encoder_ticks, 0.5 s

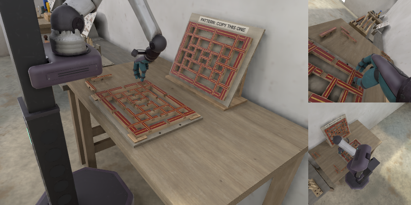R joints -21 58 -38 115 -96 -71 14, 394 47 887, -2 3 -100, 2 100 3, 23, tips 15 28 125, 24 65 126, 6 65 125, -10 40 66, -21 39 59. Torso joints 783. Base. Camera -189 -884 1377, 51 70 -50, 82 -57 3
1810,2711,1618,3362,958,1240,2211,23,15,28,125,24,65,126,6,65,125,-10,40,66,-21,39,59,783,0,0,2048

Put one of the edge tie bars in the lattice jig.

1671,2736,1682,3164,1008,1321,2476,22,15,28,125,24,66,126,6,65,125,-10,40,66,-21,39,59,782,0,0,2048
